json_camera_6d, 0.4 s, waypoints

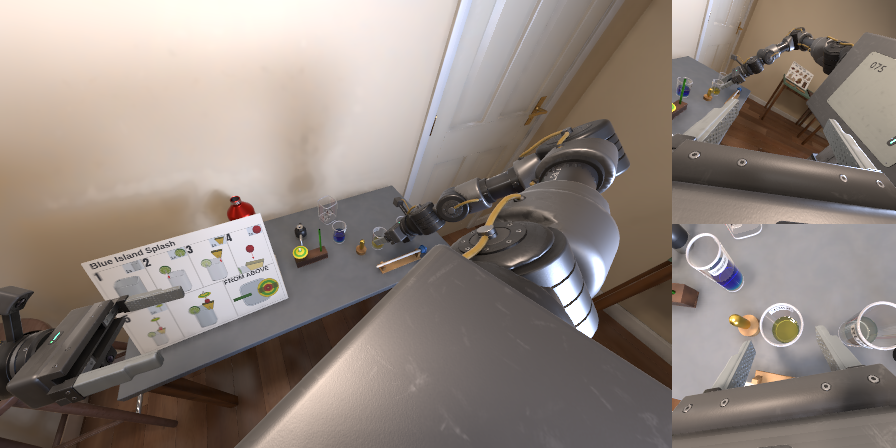R 182 42 819, -37 28 88, 73 -50 47, 79. L -245 139 318, 93 -21 29, 35 41 -84, 110. Base. Head -42 48. Camera 718, 0 -68 -74
{"right": {"position": [0.182, 0.042, 0.819], "rotation": [-0.575, -0.818, 0.016, 0.728, -0.503, 0.466], "gripper": 0.079}, "left": {"position": [-0.245, 0.139, 0.318], "rotation": [-0.057, -0.886, -0.460, 0.351, 0.414, -0.840], "gripper": 0.110}, "base": [0.000, 0.000, 0.000], "head": [-0.740, 0.830]}

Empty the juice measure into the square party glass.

{"right": {"position": [0.162, 0.057, 0.866], "rotation": [-0.577, -0.816, 0.004, 0.727, -0.512, 0.458], "gripper": 0.068}, "left": {"position": [-0.245, 0.139, 0.319], "rotation": [-0.058, -0.886, -0.460, 0.350, 0.414, -0.840], "gripper": 0.110}, "base": [0.000, 0.000, 0.000], "head": [-0.740, 0.830]}
